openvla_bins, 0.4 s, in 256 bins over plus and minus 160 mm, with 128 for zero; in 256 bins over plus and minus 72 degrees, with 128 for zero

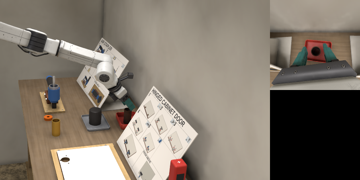R -31 69 1887, 46 65 61, 50 38 -78, 54. Base. Camera 909, 7 -92 -39

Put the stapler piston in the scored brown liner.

99 68 111 128 122 126 93 128 128 128
